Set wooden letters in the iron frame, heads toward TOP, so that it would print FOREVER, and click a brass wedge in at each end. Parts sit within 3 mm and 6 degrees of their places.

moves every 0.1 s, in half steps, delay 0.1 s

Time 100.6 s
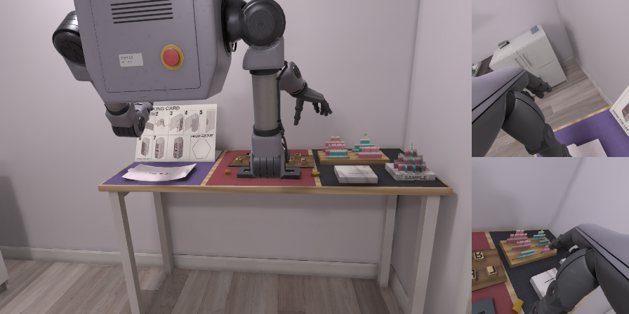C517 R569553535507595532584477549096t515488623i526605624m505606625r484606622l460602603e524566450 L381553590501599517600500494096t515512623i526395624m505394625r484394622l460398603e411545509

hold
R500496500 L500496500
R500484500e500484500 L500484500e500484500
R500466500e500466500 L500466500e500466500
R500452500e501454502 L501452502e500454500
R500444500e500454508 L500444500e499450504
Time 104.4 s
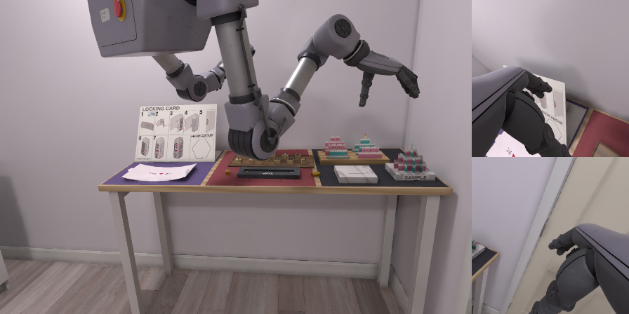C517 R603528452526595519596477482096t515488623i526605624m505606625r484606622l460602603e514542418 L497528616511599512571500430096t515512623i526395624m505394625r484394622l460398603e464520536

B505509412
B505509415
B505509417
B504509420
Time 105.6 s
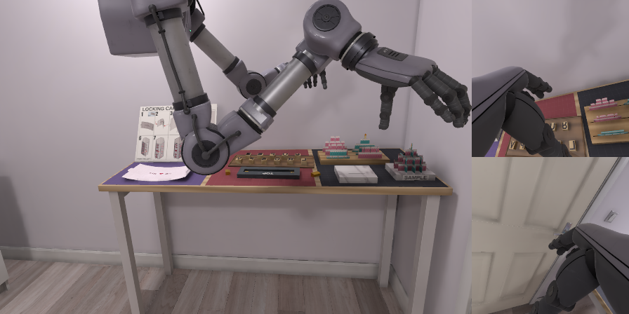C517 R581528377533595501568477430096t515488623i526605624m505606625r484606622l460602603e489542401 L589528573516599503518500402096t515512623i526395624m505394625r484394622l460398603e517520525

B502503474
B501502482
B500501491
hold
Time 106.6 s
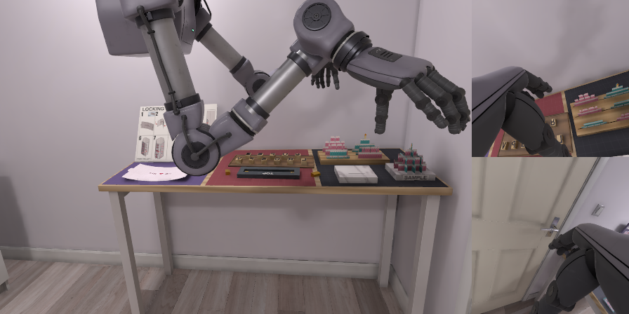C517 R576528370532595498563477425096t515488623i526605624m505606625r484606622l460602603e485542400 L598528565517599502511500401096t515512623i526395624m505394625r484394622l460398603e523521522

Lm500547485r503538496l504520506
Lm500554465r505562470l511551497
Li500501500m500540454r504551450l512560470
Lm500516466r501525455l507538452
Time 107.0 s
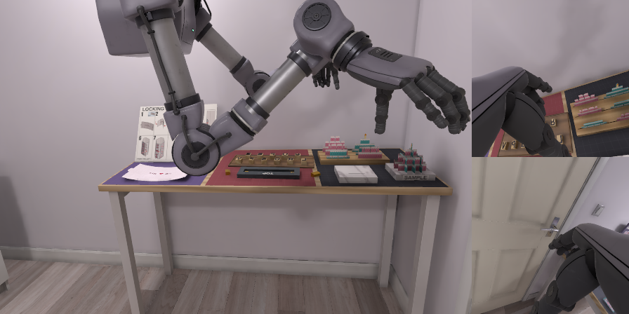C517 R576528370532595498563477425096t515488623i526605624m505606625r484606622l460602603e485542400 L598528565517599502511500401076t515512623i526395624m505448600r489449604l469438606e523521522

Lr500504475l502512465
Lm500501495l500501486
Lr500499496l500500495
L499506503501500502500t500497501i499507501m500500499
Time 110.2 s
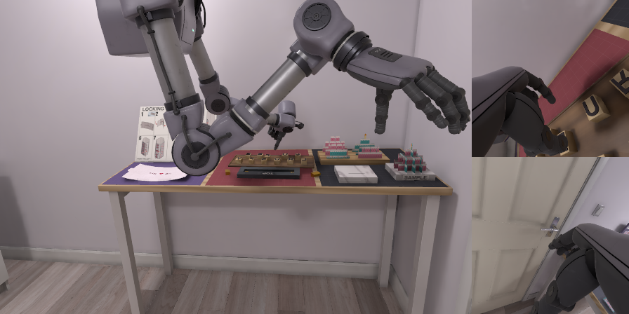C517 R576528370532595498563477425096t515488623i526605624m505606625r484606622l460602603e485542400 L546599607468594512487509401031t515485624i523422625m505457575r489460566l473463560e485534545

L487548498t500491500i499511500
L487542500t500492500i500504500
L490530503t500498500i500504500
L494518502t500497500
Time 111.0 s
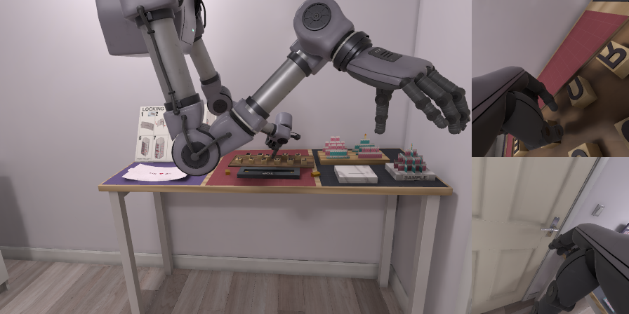C517 R576528370532595498563477425096t515488623i526605624m505606625r484606622l460602603e485542400 L543610607468594512487509401012t515473624i522436625m505457574r489460566l473463559e487534542

Lt500499500i500501500m500500501r500500501l500500501
Lt500502501i500497501m500500501r500500501l500500501
hold
hold
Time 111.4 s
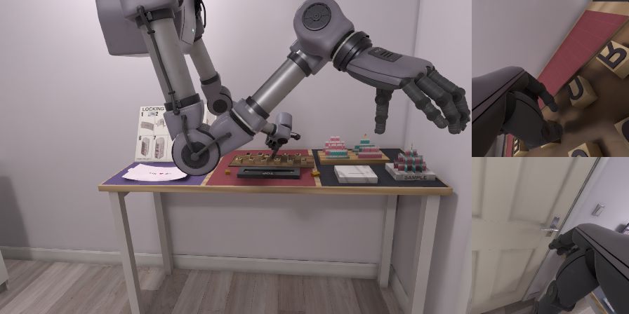C517 R576528370532595498563477425096t515488623i526605624m505606625r484606622l460602603e485542400 L543610607468594512487509401011t515472624i522436625m505457574r489460566l473463560e487534542

Lt500501500i500498500
L500500500501500502500t500504500i501495500
Lt500508500i501492500
Lt500510500i501490500
Lt500511500i501490500
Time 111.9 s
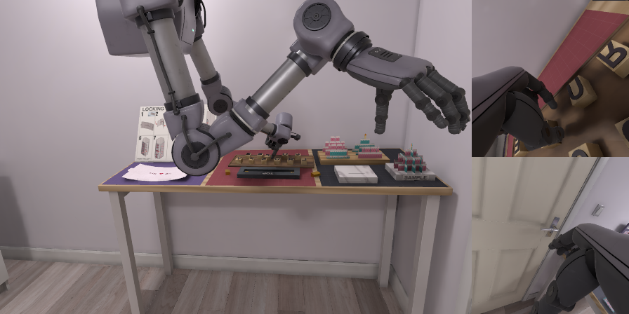C517 R576528370532595498563477425096t515488623i526605624m505606625r484606622l460602603e485542400 L543610607467594513487509401019t515477625i523430626m505457574r489460566l473463560e488534542

Lt500511500i501490500
L500490500
L500478500499500498500
L504464501
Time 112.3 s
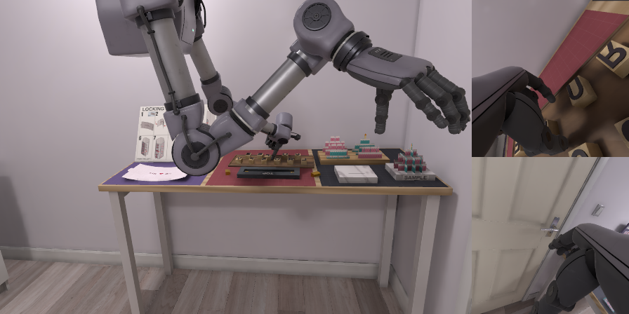C517 R576528370532595498563477425096t515488623i526605624m505606625r484606622l460602603e485542400 L543609607467594513487509401038t515490625i524418626m505457574r489460566l473463560e487534542

L510458497
L513462496
L510474497
L506486498
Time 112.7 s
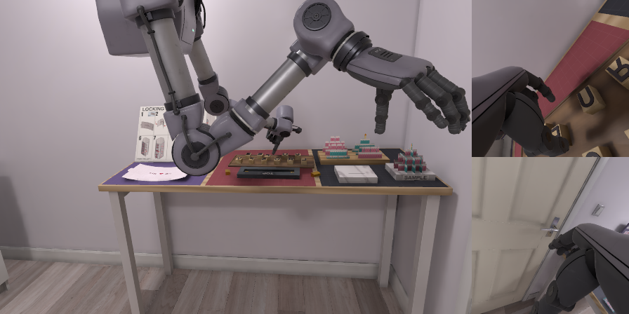C517 R576528370532595498563477425096t515488623i526605624m505606625r484606622l460602603e485542400 L544601606468594512487509401039t515491625i524417626m505457574r489460566l473463560e484534544

hold
hold
L500500500
hold
L492498496500498500500
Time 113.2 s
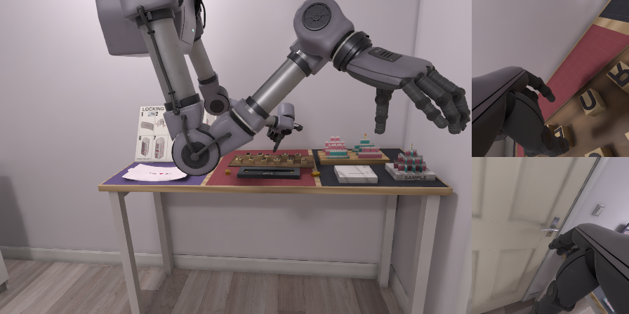C517 R576528370532595498563477425096t515488623i526605624m505606625r484606622l460602603e485542400 L545600606468594512487509401039t515491625i524417626m505457574r489460566l473463560e484534544

L487500492500494500500
L484506490500492500500
L489512493
L492510496500498500500
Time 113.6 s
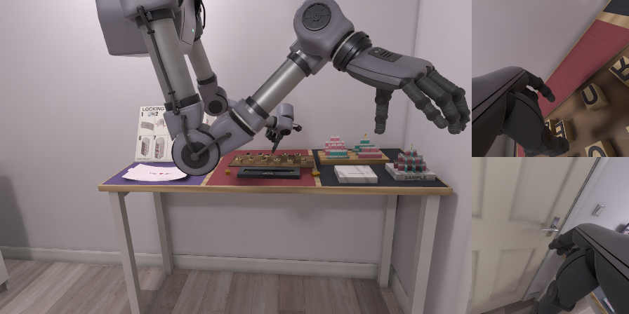C517 R576528370532595498563477425096t515488623i526605624m505606625r484606622l460602603e485542400 L543600604468594511491509401039t515491625i524417626m505457574r489460566l473463560e483535544

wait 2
L502500499
L500502500t500497500i500502500
L488508502t500493500i500505500
L475518506t500491500i499508500
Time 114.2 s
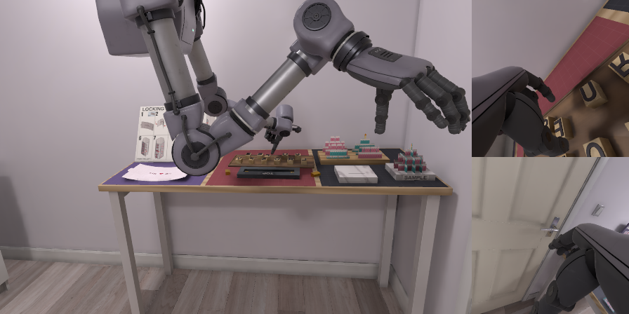C517 R576528370532595498563477425096t515488623i526605624m505606625r484606622l460602603e485542400 L542601604468594511491509401038t515490625i524417626m505457574r489460566l473463560e483535543

L471526507t500490500i499510500
L476528505t500491500i499511500
L485524505t500491500i500505500
L490518503t500497500i500505500
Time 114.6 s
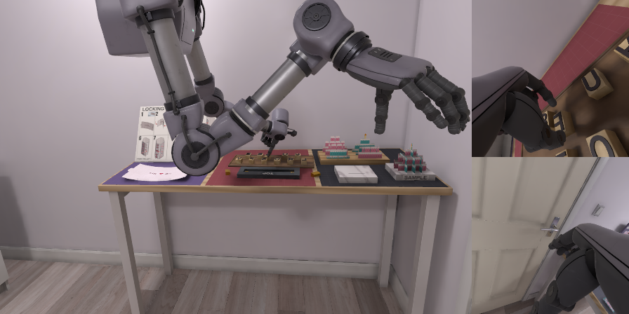C517 R576528370532595498563477425096t515488623i526605624m505606625r484606622l460602603e485542400 L537606605468594511491509401021t515479625i523429626m505457574r489460566l473463560e480535544

L496510501t500500499i500502500
Lt501495498i499509498m500500499r500500499l500500499
L500502500t502487497i499514496m500500497r500500497l500500497
Lt502482496i499517495
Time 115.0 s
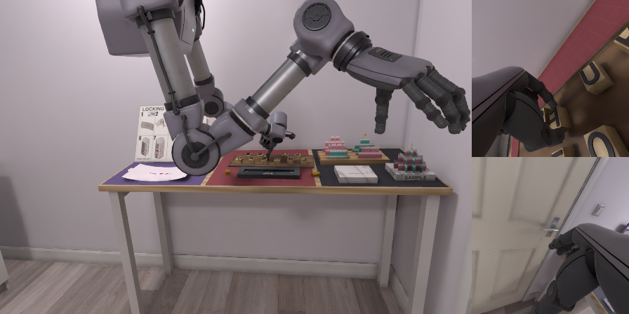C517 R576528370532595498563477425096t515488623i526605624m505606625r484606622l460602603e485542400 L536608606468594511491509401018t515477624i522432626m505456574r489460566l473463560e479535543

Lm500500497r500500497l500500497
Li499516495m500500497r500500497l500500498
Lt503483496m500500497r500500497l500500498
Lm500500497r500500497l500500498
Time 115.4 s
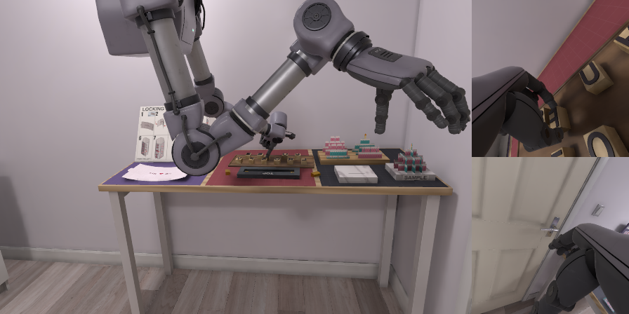C517 R576528370532595498563477425096t515488623i526605624m505606625r484606622l460602603e485542400 L536608606468594511491509401016t514476624i522433625m505456570r489460562l473463556e480535543

hold
Li499517495m500500497r500499497l500499498
L500498500
L500486500m500500497r500499498l500499498
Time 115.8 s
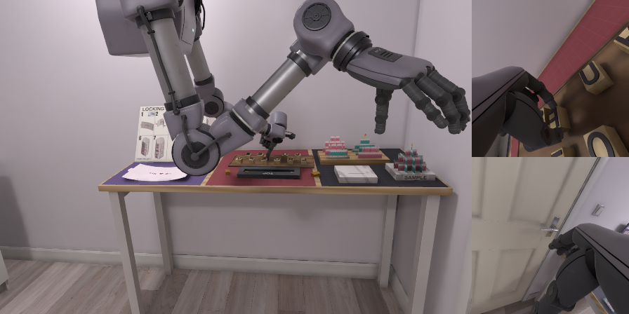C517 R576528370532595498563477425096t515488623i526605624m505606625r484606622l460602603e485542400 L536608606468594511491509401016t514476624i522433625m505456566r488459558l473462553e480535543

L499468498500502500500
L497444497496510501500t504482496m500499498r500499499l500499499
L493432490491522505500
L490446480485542511500
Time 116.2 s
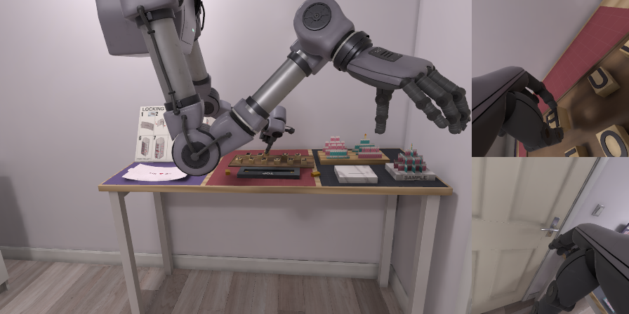C517 R576528370532595498563477425096t515488623i526605624m505606625r484606622l460602603e485542400 L536600605468594511487507401016t514476624i522433626m505456563r488458557l472461552e475535546

L489474470478558515500
L485496465476566516500
L485500465477568513500
L485502467478570509500
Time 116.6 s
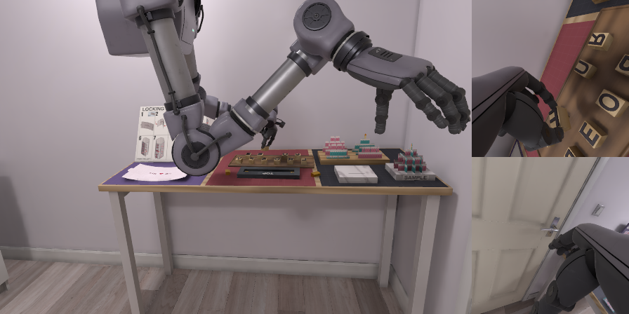C517 R576528370532595498563477425096t515488623i526605624m505606625r484606622l460602603e485542400 L533595599463592512449491415016t514475624i522433626m505455563r488458556l472461551e462533551

L486502469477568507500
L484502469478566505500
L486502469480564502500
L484502469481564500500
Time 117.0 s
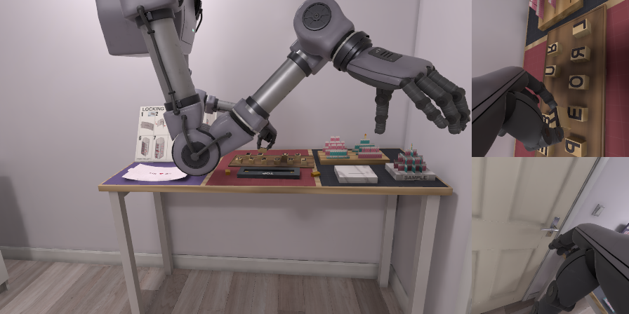C517 R576528370532595498563477425096t515488623i526605624m505606625r484606622l460602603e485542400 L530595592465592516416477451016t514475624i522433626m505455563r488458556l472461551e449526559

L485500471481564500500
L483500472480566498500
L484500469482566495500
L484502469484566495500
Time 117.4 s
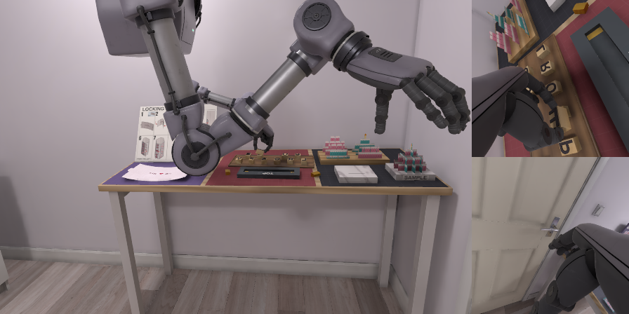C517 R576528370532595498563477425096t515488623i526605624m505606625r484606622l460602603e485542400 L527595586474595519403474497016t514475624i522433626m505455563r488458556l472461551e441516568

L482502468483568493500
L480500469484568490500
L479500467486568488500
L479500465487572485500
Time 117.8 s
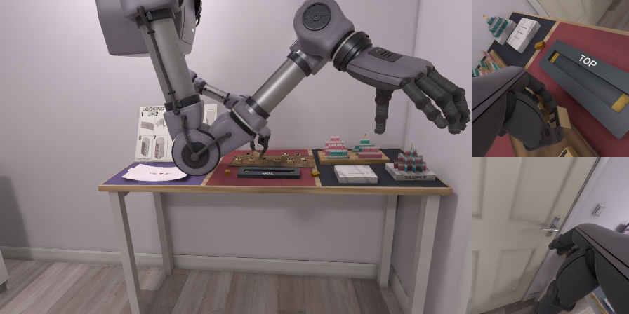C517 R576528370532595498563477425096t515488623i526605624m505606625r484606622l460602603e485542400 L524596579488598519413481545016t514475624i522433626m505455563r488458556l472461551e439504577

L477500465488572483500
L475500466488570481500
L474502462487570479500
L475502462488570476500
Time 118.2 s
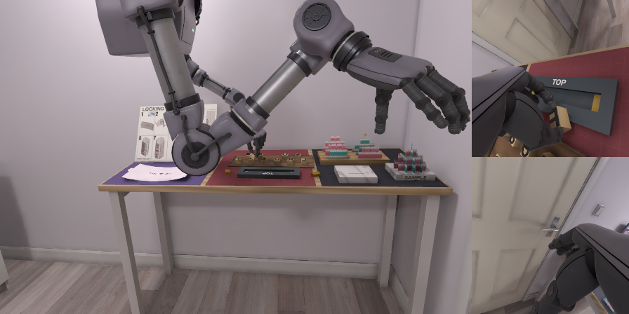C517 R576528370532595498563477425096t515488623i526605624m505606625r484606622l460602603e485542400 L519596571509599511444495583016t514475624i522433626m505455563r488458556l472461551e442495584

L475502462490570474500
L477506467490564476500
L478514471491554478500
L488526481493536485500
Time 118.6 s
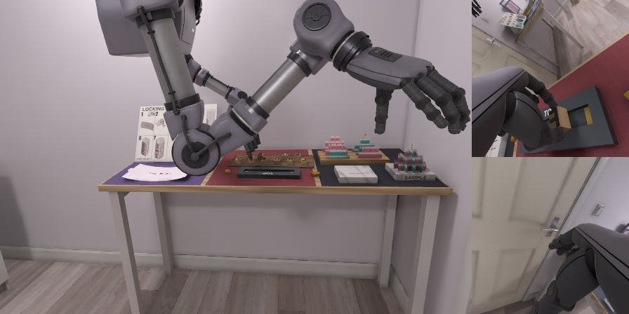C517 R576528370532595498563477425096t515488623i526605624m505606625r484606622l460602603e485542400 L515597563529596496490507599016t514475624i522433626m505455563r488458556l472461551e444495585

L493532492496518495500
L499524496t504483495r500499499l500499499
hold
hold
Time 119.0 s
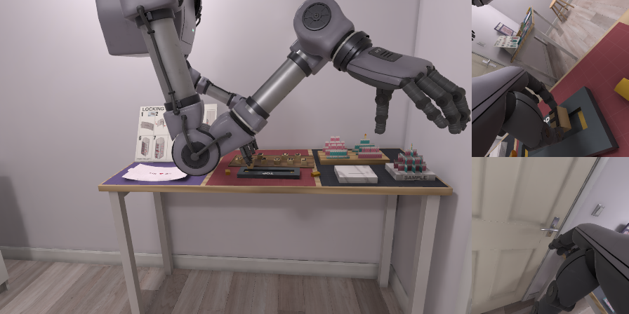C517 R576528370532595498563477425096t515488623i526605624m505606625r484606622l460602603e485542400 L514602560532594490502510599016t515475624i522433626m505455563r488457556l472460551e443504580

hold
hold
L499504503499502498500
L499508504499504498500
L499512503
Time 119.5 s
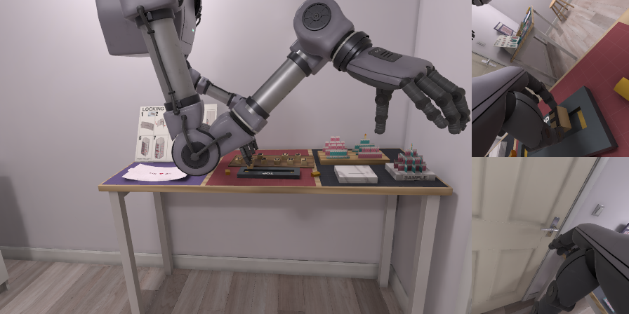C517 R576528370532595498563477425096t515488623i526605624m505606625r484606622l460602603e485542400 L514602560532594490502510599016t515476624i522433626m505455563r488457555l472460550e443504579

L501512502
L500512500
L500510500
L498510501
